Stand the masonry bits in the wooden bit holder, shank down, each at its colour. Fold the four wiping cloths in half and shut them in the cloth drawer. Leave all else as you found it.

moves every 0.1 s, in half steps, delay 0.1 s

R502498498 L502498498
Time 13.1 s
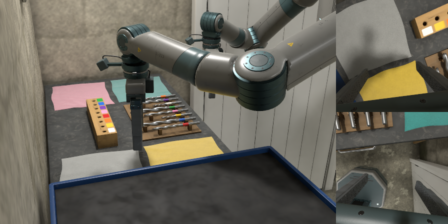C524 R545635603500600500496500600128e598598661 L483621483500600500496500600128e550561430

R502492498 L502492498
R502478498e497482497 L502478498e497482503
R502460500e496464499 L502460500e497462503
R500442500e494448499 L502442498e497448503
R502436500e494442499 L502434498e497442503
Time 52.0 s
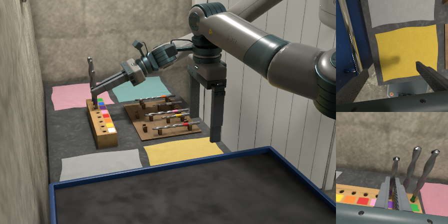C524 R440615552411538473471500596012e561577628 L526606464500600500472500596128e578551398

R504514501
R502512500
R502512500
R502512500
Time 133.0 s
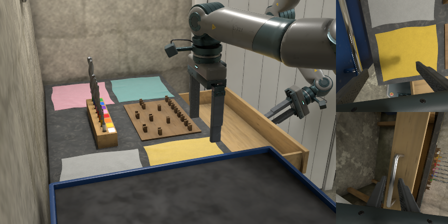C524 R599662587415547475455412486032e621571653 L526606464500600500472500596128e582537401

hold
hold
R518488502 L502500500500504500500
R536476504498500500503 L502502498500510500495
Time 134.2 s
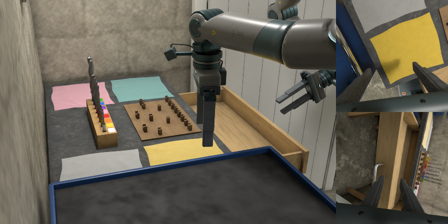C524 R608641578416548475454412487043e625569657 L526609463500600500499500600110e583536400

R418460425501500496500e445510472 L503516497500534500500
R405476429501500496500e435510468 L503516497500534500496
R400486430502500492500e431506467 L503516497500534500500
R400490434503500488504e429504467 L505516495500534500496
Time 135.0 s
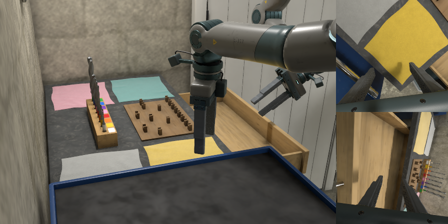C524 R579633555422557477445418484050e606571648 L526615461500600500536500593093e583535399

R408482433509500467500e403486449 L503518497500534500500
R410480432510500463500e398480441 L503520497500534500496
R412478432510500461500e393474436 L503520497500534500500
R414478433511500459500 L503520497500534500496
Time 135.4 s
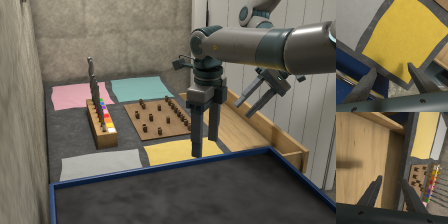C524 R564631545433572480431430480053e592569640 L527619460500600500553500585084e583535399

R414478433511500457500 L503520497500534502500
R414478433511498457503 L505520497500534502495
R414478433511498457500 L505522495500534502500
R414480433511500459500 L503524495500534500496
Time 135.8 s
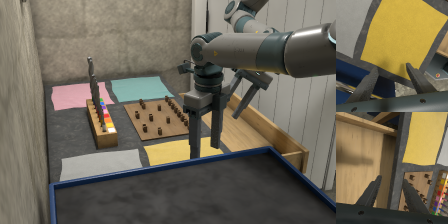C524 R550628534451586485418449476056e575564629 L527622460500600500568500574075e583535399

R414482433511500459500 L503526497500534500500
R414484433510500461500 L503526497500532500496
R412486432510500461500 L505528497500532500500
R412490434510500463500 L503528497500534500495
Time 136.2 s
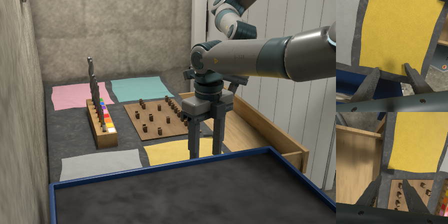C524 R535626523470595491409469473056e562557615 L527626459500600500580500560067e583535399

R414500435510500463500 L505532497498534500500
R415512437509500465500 L503534497500534502497
R426528445506500471500 L503536497500530502500
R440542455505500477500 L505534495500528502500
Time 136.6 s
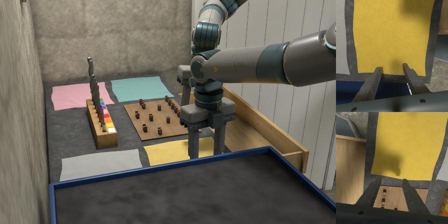C524 R521627512491600498405490472056e552550598 L527632458500600500590500544059e583537400

R461550471503500486500 L505532497500524500500
R477552483502500492500 L504526499500520500497
R489544496 L502520500500514500500
R496534499 L502514502500510500500
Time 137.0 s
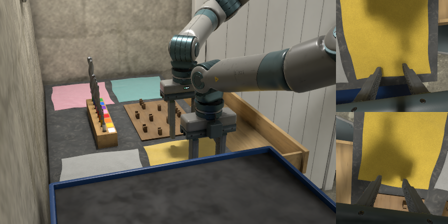C524 R514635507500600500404500472056e551548583 L528637457500600500595500532056e583538401

L502508500
hold
hold
hold
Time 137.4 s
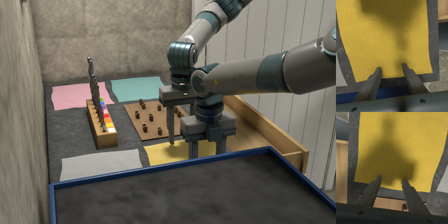C524 R514638507500600500404500472056e553549580 L528639457500600500596500529056e583539402

L502498502
hold
hold
hold
R503498505
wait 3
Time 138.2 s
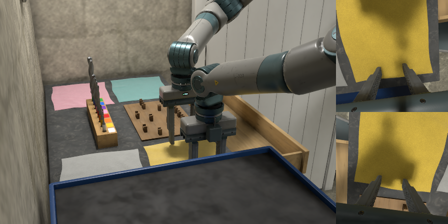C524 R514638507500600500404500472056e553550581 L528639457500600500596500529056e583539402

hold
R500502500 L502500502
R496512499 L502506502498500502500
R497518497 L503506505
R498516500500498498500 L503504503
R500512500
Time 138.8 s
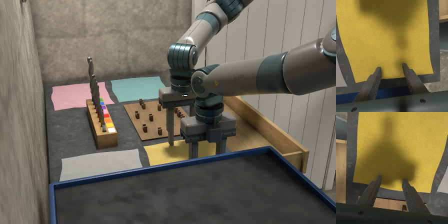C524 R513640507500600500404500472056e553550580 L528640457500600500596500529056e583539402

R502508500500500500500 L502500502
R502506500 L502500502
L502502502
hold
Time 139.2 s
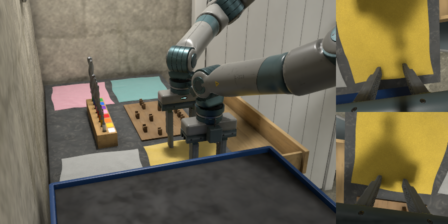C524 R513641507500600500404500472056e553550578 L528640457500600499596501529056e583539402

hold
hold
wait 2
R502504500 L500502500
R502502500
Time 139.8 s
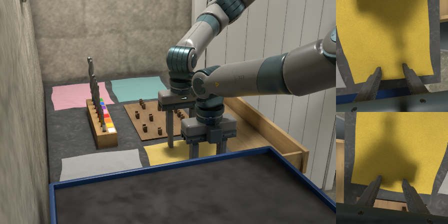C524 R513641507500600500404500472056e553550578 L528641457500600499596501529056e583540402

hold
L502502500
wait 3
R502504500500500500491 L502502500500500500490
L502502500500500500490
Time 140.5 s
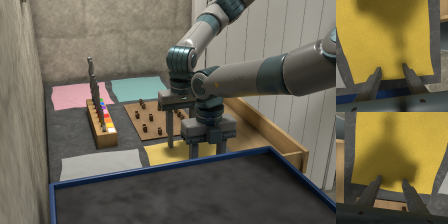C524 R513641507500600500404500472056e553550578 L528641457500600500596500529054e583540403

hold
L500504500
R503502503498500500493 L500504500500500502493
hold
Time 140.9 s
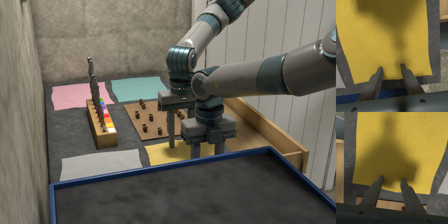C524 R513641507500600501404500472047e553550578 L528641457500600500596500529047e583540403

R503504503 L502502500
hold
R503504503500500500492 L502502500500500500492
hold
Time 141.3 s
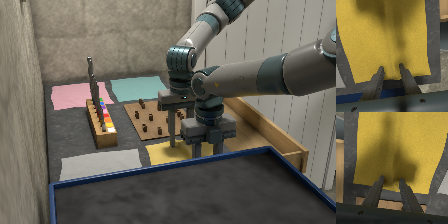C524 R513641506500600500404500472041e553550578 L528641457500600500596500529041e583540402

hold
R502506502
R502504502500500500493 L500504500500500502493
hold
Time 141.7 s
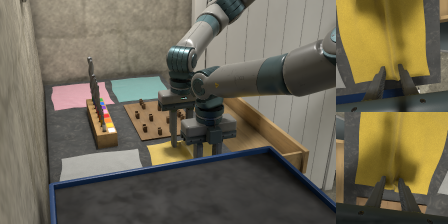C524 R513641506500600500404500472034e553550578 L528641457500600500596500529033e583540402

hold
L502502500
R503506503500500500491 L502502500500500500492
hold
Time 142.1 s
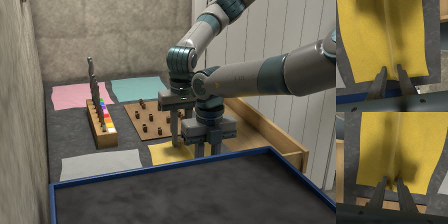C524 R513641506500600500404500472020e553550578 L528641457500600500596500529020e583540402

R503504503
L500504500
R503504503500500500493 L500504500498500500492
hold
L502502500
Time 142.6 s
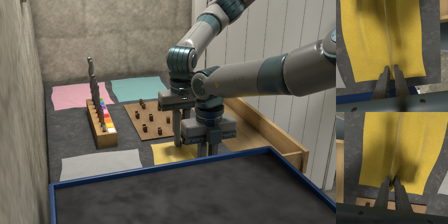C524 R513641506500600500404500472014e553550578 L528641457500600500596500529013e583540403

hold
R503506503498500500494 L502502500500500502495
L502504500
R501504504 L502504500500500500503
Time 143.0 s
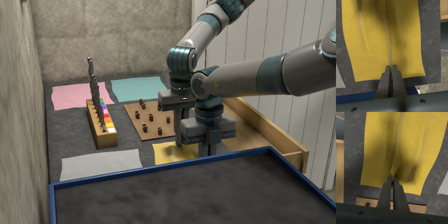C524 R513641506500600500404500472007e553550578 L528641457500600499596500529006e583540403

hold
L502504500500500500495
hold
L502502500
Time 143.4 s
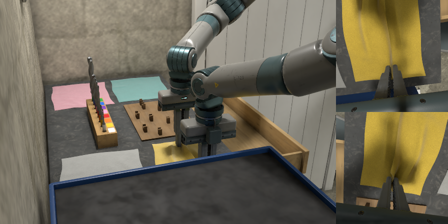C524 R513641506500600500404500471007e553550578 L528641457500600500596500529003e583540403

hold
hold
L502504500
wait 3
L502502500
R503506505
hold
L502504500
R501504504
hold
hold
L502502500
R503506505
hold
L502504500
R501504504
hold
hold
L502502500
hold
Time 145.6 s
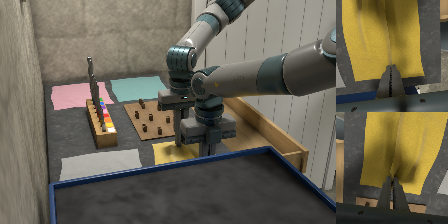C524 R513641506500600500404500472007e553550578 L528641457500600500596501529002e583540403

hold
R503506505 L502504500
hold
R503504505
hold
L502502500
R501506504
hold
L502504500
R501504504
hold
hold
L502502500
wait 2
L502504500
